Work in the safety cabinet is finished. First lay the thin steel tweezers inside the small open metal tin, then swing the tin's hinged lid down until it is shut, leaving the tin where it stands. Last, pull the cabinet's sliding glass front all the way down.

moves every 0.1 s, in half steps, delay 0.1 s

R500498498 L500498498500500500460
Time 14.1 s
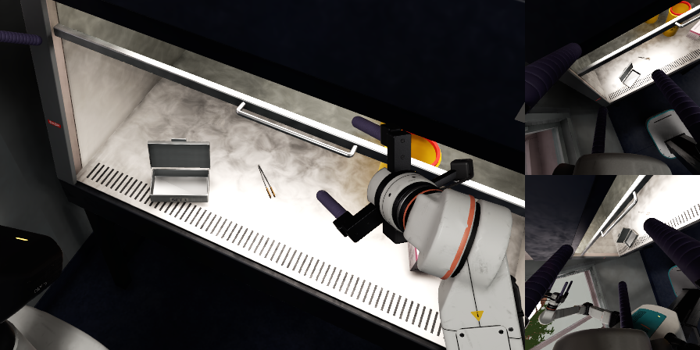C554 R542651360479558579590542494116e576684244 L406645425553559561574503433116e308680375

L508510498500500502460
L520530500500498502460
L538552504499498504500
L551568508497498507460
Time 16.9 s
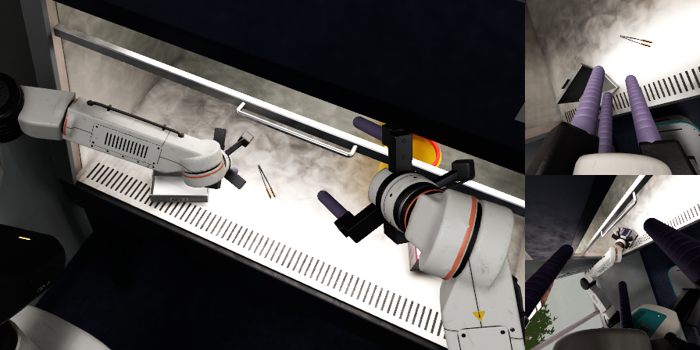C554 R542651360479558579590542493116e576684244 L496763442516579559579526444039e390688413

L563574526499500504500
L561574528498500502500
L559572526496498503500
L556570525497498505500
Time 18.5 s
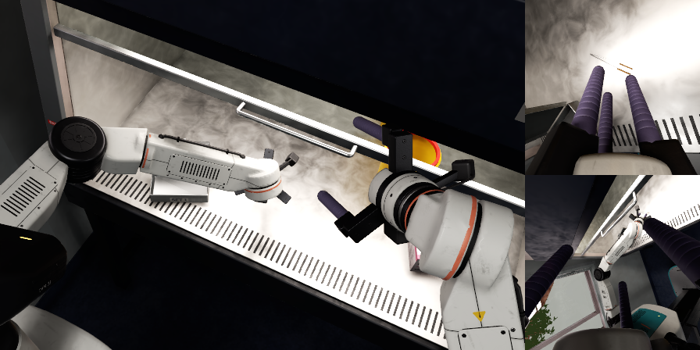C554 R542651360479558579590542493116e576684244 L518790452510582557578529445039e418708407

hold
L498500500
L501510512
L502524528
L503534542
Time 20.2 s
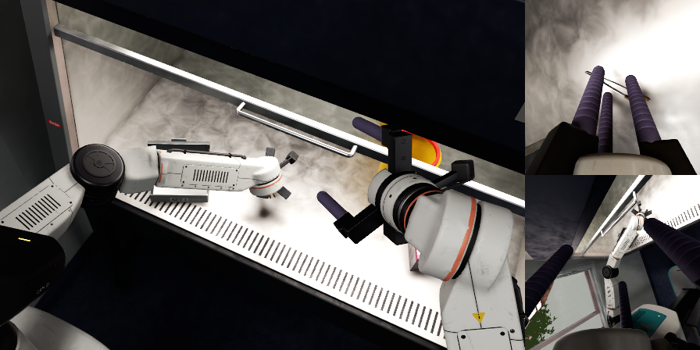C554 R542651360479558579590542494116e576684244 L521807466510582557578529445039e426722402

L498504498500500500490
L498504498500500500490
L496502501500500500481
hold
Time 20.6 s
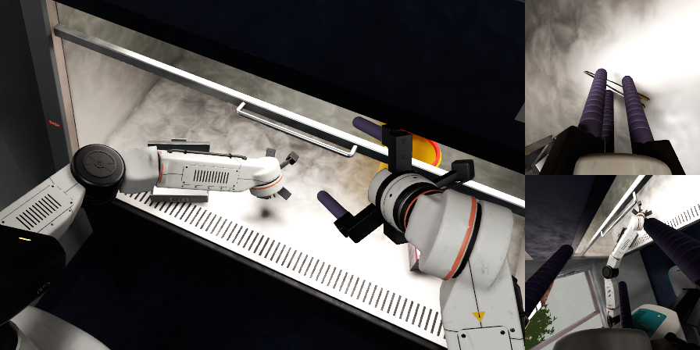C554 R542651360479558579590542493116e576684244 L521808466510582557578529445023e426722401

hold
hold
L496498499500500500494
L498492498
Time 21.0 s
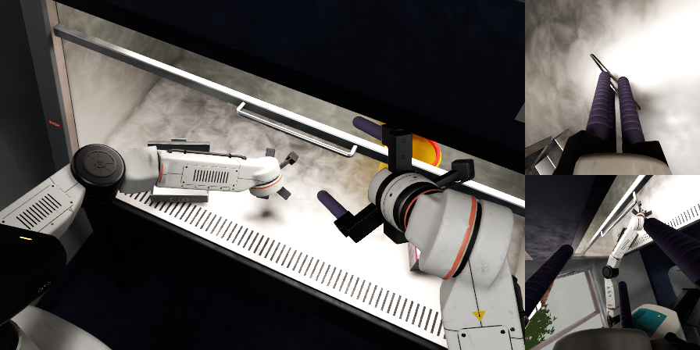C554 R542651360479558579590542493116e576684244 L521808466510582556578529445016e426722402

L498484498
L498472498
L498458498
L498448498e493482506
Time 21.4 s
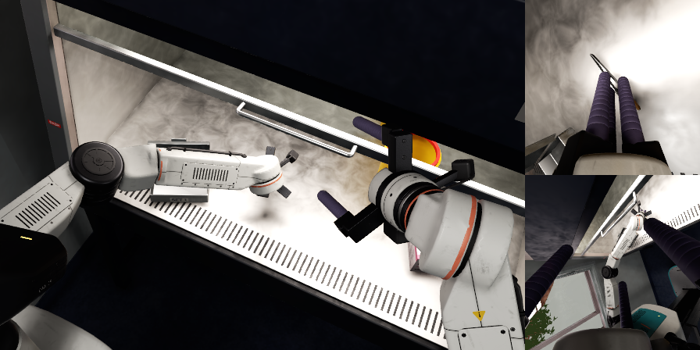C554 R542651360479558579590542493116e576684244 L521804466510582556578529445016e425719403

L496446499
L496460499
L498480498
hold
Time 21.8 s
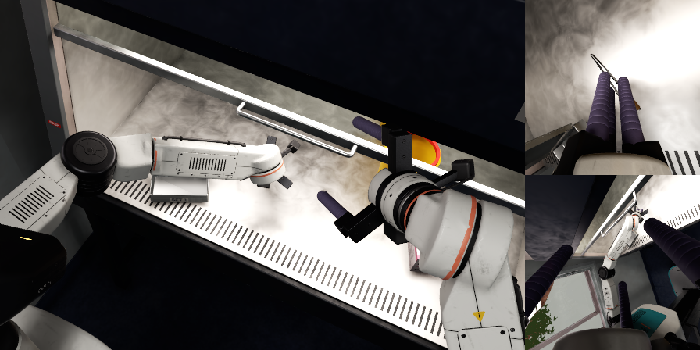C554 R542651360479558579590542494116e576684244 L521795466510582556578529445016e423715404

hold
L498498498
L487496497500504500500
L470494492498512498500
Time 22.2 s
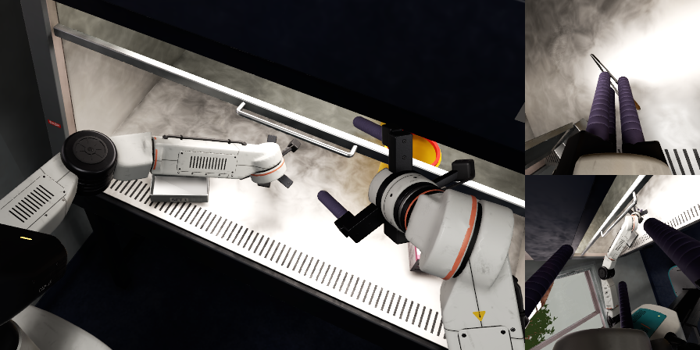C554 R543651360479558579590542493116e576684244 L521795466510582556578529444016e422715405

L450492486496522499500
L435492481496528499500
L424490479495532497500e392470533
L420490478493534497500e389464525
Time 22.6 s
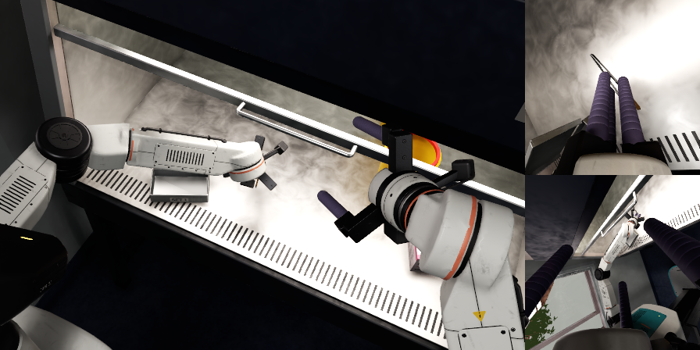C554 R542651360479558579590542494116e576684244 L509794463520583552567527431016e401709413

L415490475492536500500e383478516
L415490475492536500500
L415490475494538499500
L413492475494538499500
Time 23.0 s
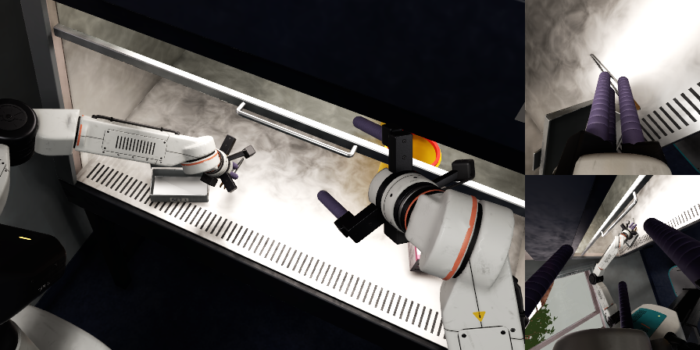C554 R542651360479558579590542494116e576684244 L491791458534585541546523415016e375705415

L413492477493536497500
L418492480493538497500
L426496487498538498500
L434502496501538496500
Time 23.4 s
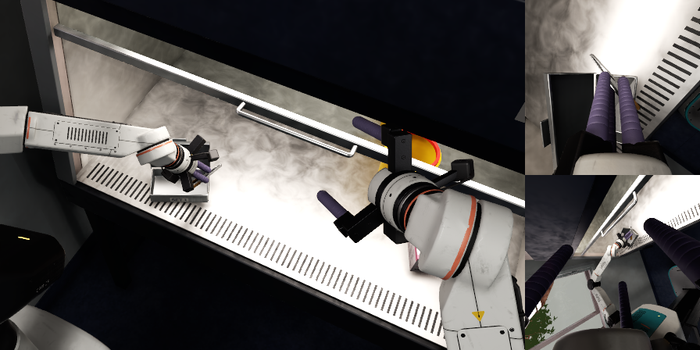C554 R542651360479558579590542494116e576684244 L473790454545585527521520404016e353704411

L442508504503536495500
L449510511503534495500
L460510513505530495500
L471506510505522495500
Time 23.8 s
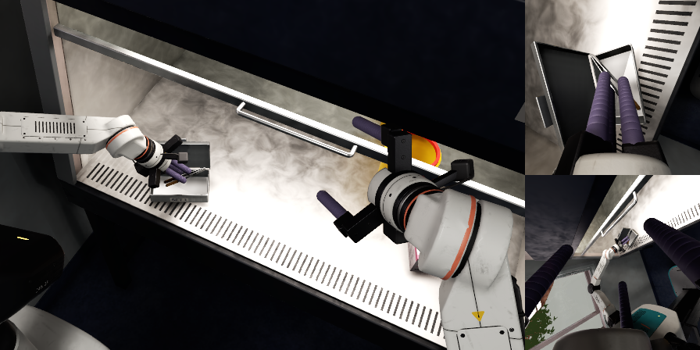C554 R542651360479558579590542494116e576684244 L461792455553583516495522403016e341707406

L481504506503514495500
L490500502
hold
hold
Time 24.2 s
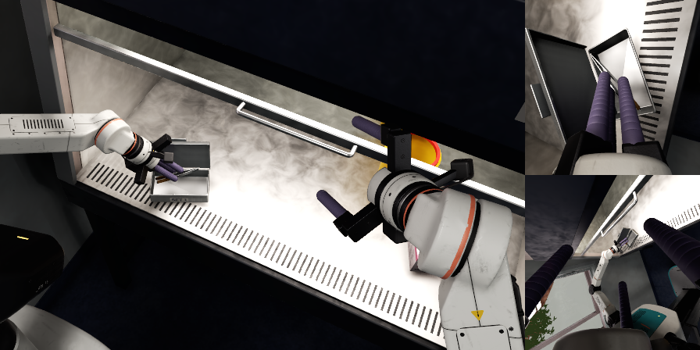C554 R542651360479558579590542493116e576684244 L458793456557581513488524404016e339708405

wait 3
L500500498
hold
hold
L499498496
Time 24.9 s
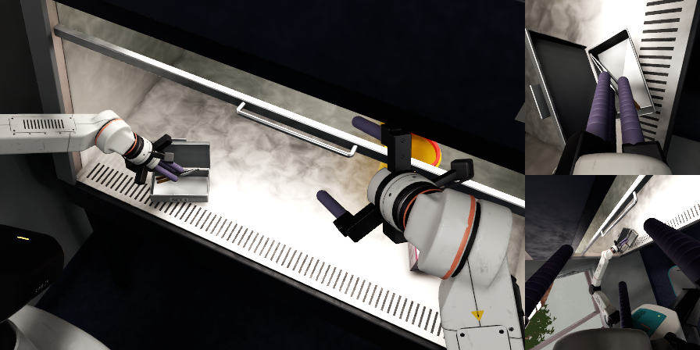C554 R542651360479558579590542493116e576684244 L458793456557581513488524404016e339709405

hold
L498506498
L498526498
L497542496500500502500
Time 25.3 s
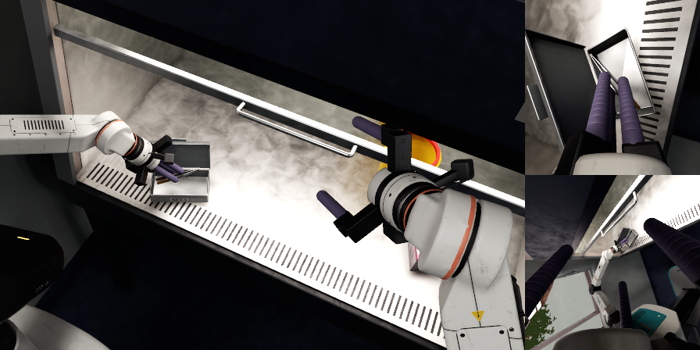C554 R542651360479558579590542493116e576684244 L458796456557581513487524404016e340710406

L497544496
L498538498
L498532498
L498522498
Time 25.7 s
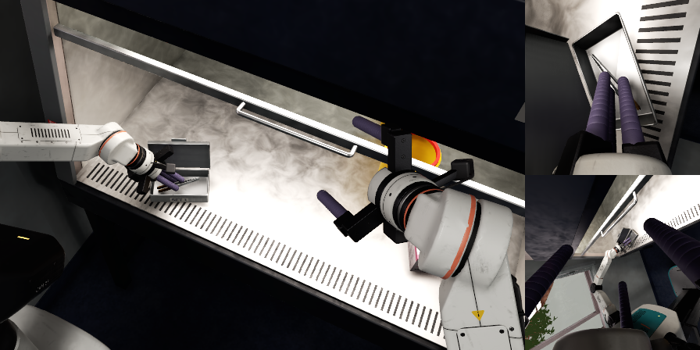C554 R542651360479558579590542493116e576684244 L458805456556582513487524404016e342713406

L500512498
hold
hold
L498496498
hold
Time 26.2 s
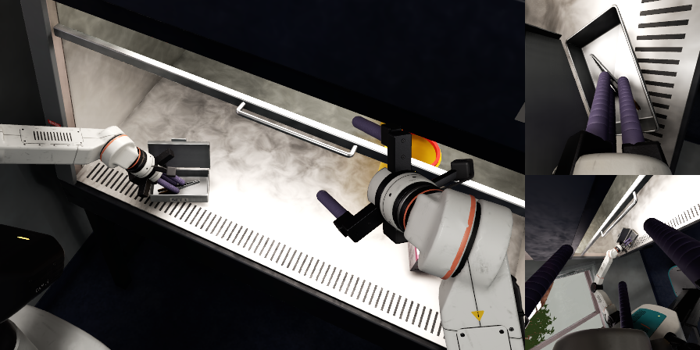C554 R542651360479558579590542493116e576684244 L458806456556582513487524404016e342714407

hold
L498496498
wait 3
L500498498500500500514
L500498498500500500510
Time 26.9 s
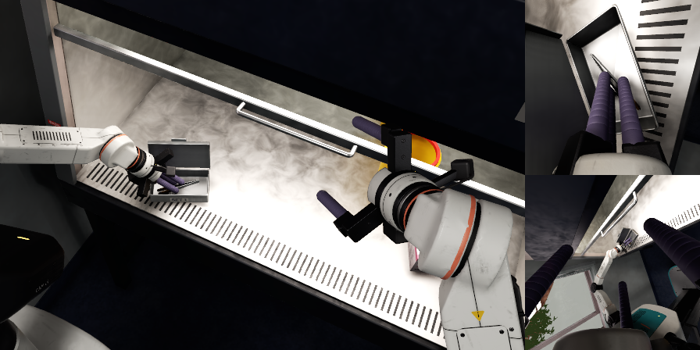C554 R542651360479558579590542493116e576684244 L458806456556582513487524404016e342713407

hold
hold
hold
hold
L498474498
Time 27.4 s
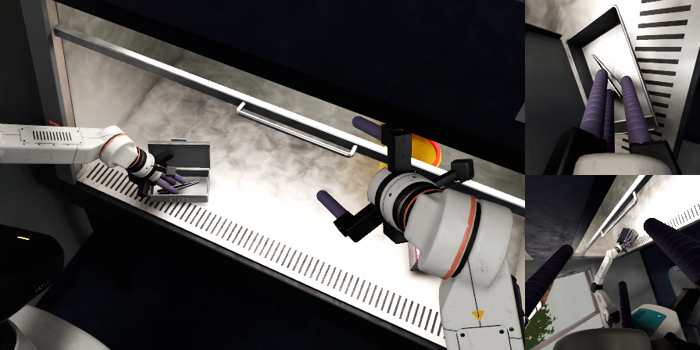C554 R542651360479558579590542493116e576684244 L458806456556582513487524404026e342713407

L496448501500496500500
L489422508500484500500e478474490
L481408514500472500500
L475400518500466500500
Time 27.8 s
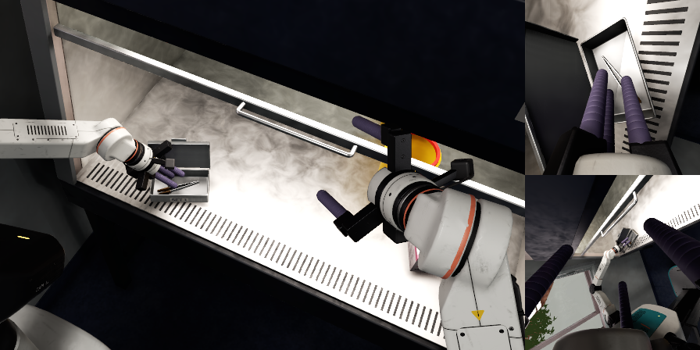C554 R542651360479558579590542493116e576684244 L457793457555582518496524403026e337707404

L474404522500464500500
L474420540500464500500
L474442559500468500500
L473468575500476500500
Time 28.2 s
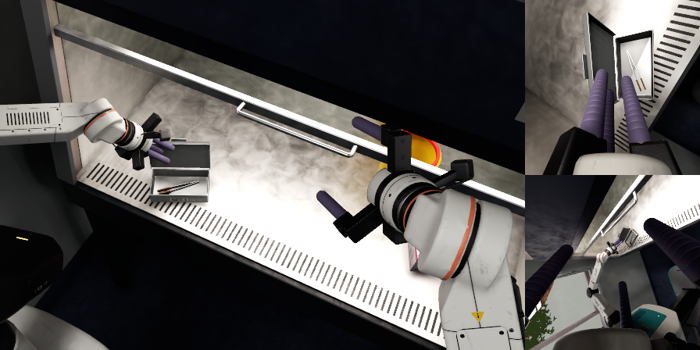C554 R542651360479558579590542494116e576684244 L451774465548581532522524405026e334700402

L474492581500482500500
L474508581500484500500
L476520570500486500500
L485538534
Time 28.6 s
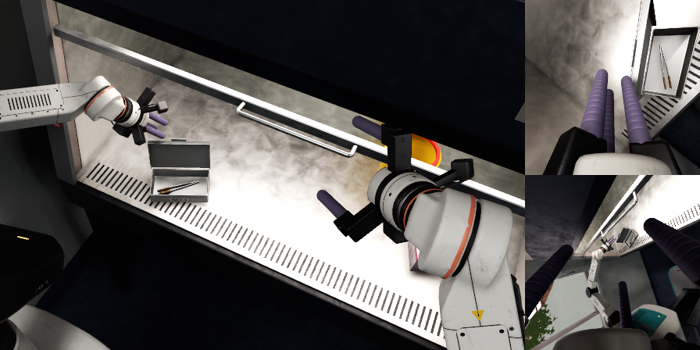C554 R542651360479558579590542493116e576684244 L446774483543582538535524409026e339701405

L493548495502496502500
L498530462
L500504443502500500500
L501496434
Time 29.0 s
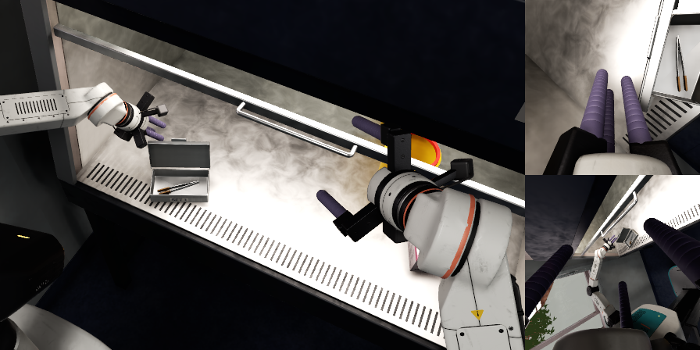C554 R542651360479558579590542493116e576684244 L444781481542582540537524411026e336702404

L500504433
L501514434e484512491
L501522438
L501534445
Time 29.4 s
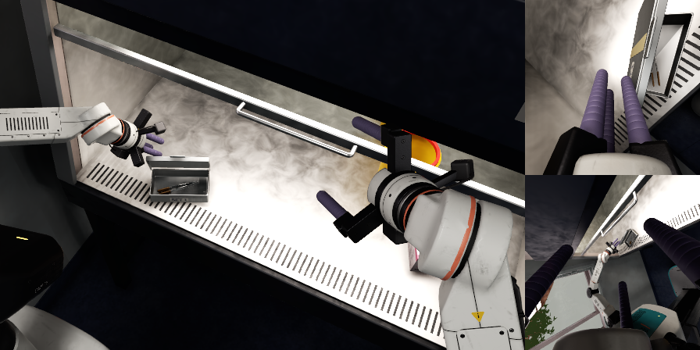C554 R542651360479558579590542493116e576684244 L445783466542582540537525411026e332704401

L500542453
L498548462
L498548472
L499540484
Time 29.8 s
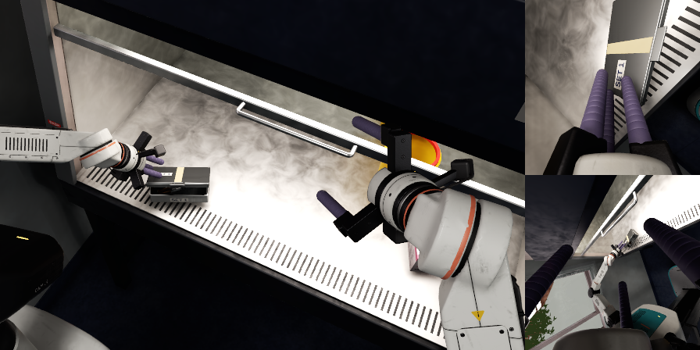C554 R542651360479558579590542493116e576684244 L445793457542582540537525411026e331707401

L500526492
L502512500
L503504505
L504504511
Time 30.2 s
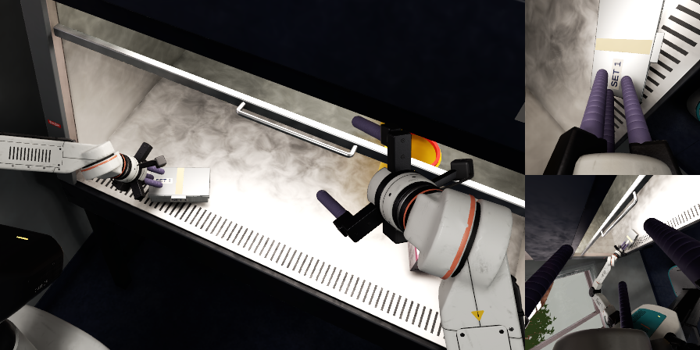C554 R542651360479558579590542494116e576684244 L445797456542582540537525411026e332708402

L505504515
L502504510
hold
L498504500
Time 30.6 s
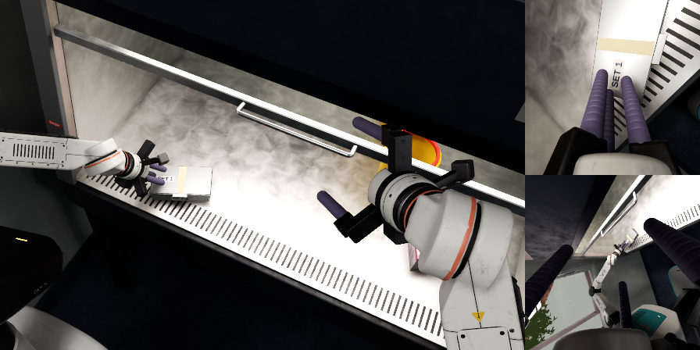C554 R542651360479558579590542493116e576684244 L446797458542582540537525410026e334708402

hold
R496500501500502500460 L498502500
R489514515496508501460 L498488500
R480530533494514499460 L498472498
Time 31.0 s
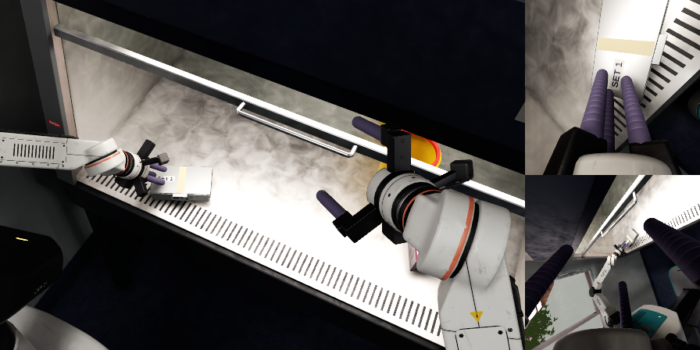C554 R542653362481559579590543490109e576683245 L446797458542582540537525410026e334708402

R470544549490524500460 L494458489500498500500
R462554561486530501460 L486458474500496500500
R459560566485532499463 L477466460498494500500
R459562566485534499500 L470478447498492502500
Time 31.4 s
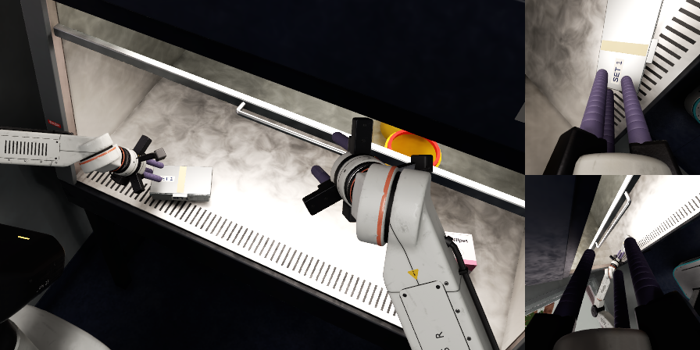C554 R535665375497566575586540468032e575674253 L444789453540582540540524411026e329705399

R459562566486534501500 L468486437499490504500
R459564568486534501500 L465492432499490504500e469506478
R461564567486534501500 L465494432498490502500
R461562566485534499500 L466496434498490502500
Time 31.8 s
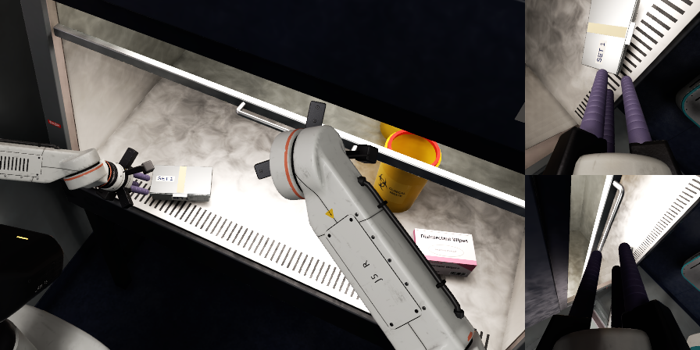C554 R526679390515575565573536442032e569658270 L436787439535583543546524414026e321705394

R469556566485530499500 L468496437499490504500
R479546566490524500500 L474496444499490504500
R499530553496514501500 L481496457498494502500
R512512538 L488496470498496502500
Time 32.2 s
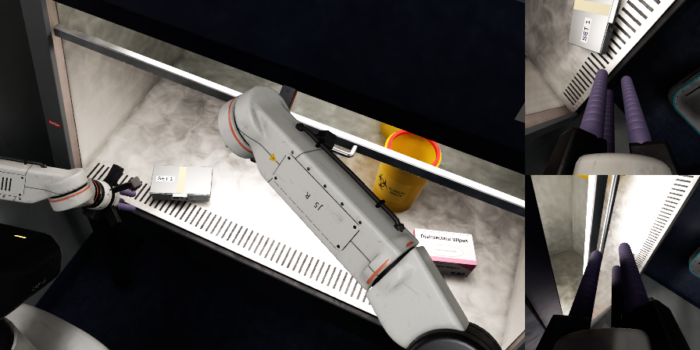C554 R521690405526580554561530427032e560649289 L430786427531584544551525417026e317706390

R513502516 L494496483
R506498501500500500500
hold
L500498498
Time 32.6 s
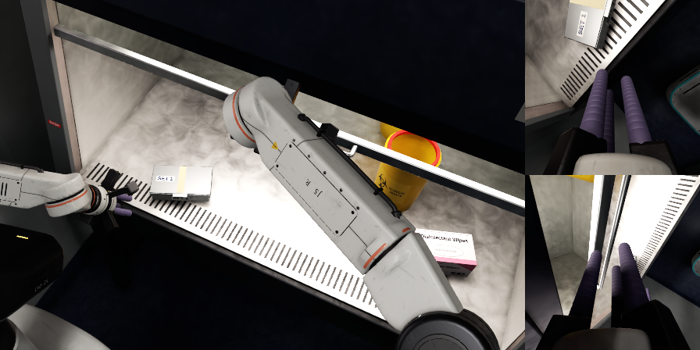C554 R523690407526580554561530427032e560649291 L429786425530585544551525418026e316705389

hold
hold
R503498495 L502498498
R503498493 L504500497
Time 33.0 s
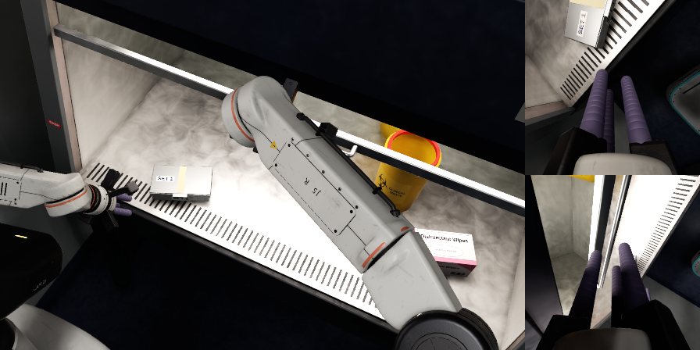C554 R523690408526580554561530427032e560649291 L429786425530585544551525418026e316705389

hold
R499498496
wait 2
R503510505
R509522514
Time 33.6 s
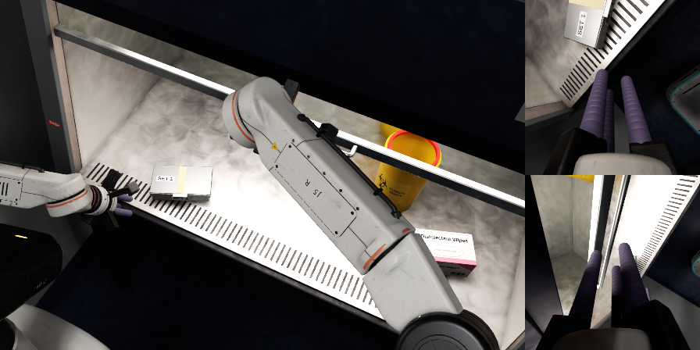C554 R523690407526580554561530427032e560649291 L430786425530585544551525418026e316705390

R510528518
R510526518502500502500
R509522514
R506516509
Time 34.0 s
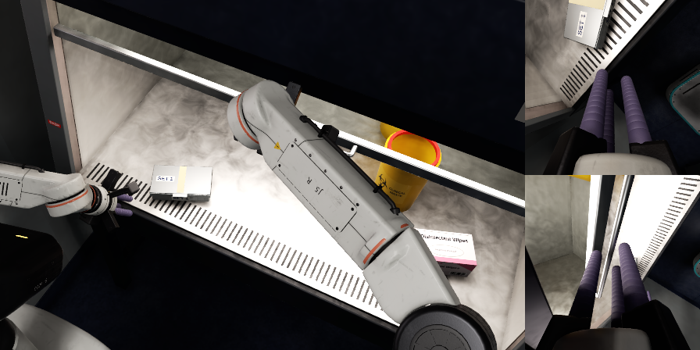C554 R525697412525580554561530427032e561652294 L430786425530585544551525418026e316705390

R503510504
hold
hold
R502498498500500500480
